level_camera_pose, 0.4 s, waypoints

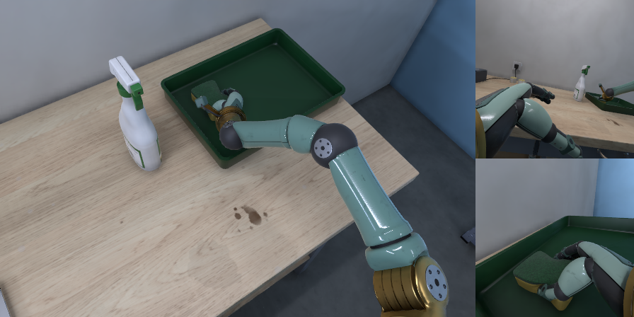R -10 713 596, -57 64 51, 67 0 74, 41, tips 13 15 105, 18 68 106, 4 69 105. L -73 610 -81, 41 42 81, 80 26 -54, 81, tips 13 10 103, 18 -89 104, 3 -89 105. Camera 736, 6 85 52, 100 -6 0
R498678399443564551567500574041t500500500i500500500m500500500 L482653230541542581580526446081t500500500i500500500m500500500

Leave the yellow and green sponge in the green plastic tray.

R498675399443564551567500574081t499472498i500521499m500518500
